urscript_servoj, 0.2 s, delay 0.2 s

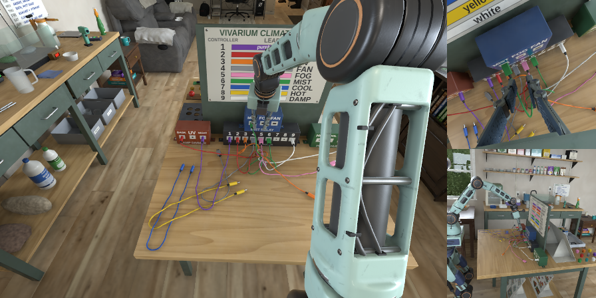R joints 4 30 12 93 -18 39 28, 646 28 178, 35 -6 -94, -18 -98 0, 23. Torso joints 380. Base. Camera 1 139 669, 72 3 -70, 4 -100 0
servoj([0.0653, 0.5258, 0.2060, 1.6237, -0.3167, 0.6748, 0.4937])
rq_move(212)
set_torso([0.380])
set_base([0.000, 0.000, 0.0000])

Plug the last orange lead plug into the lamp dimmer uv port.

servoj([-0.1404, 0.4825, -0.0466, 1.7372, -0.3830, 0.7114, 1.0835])
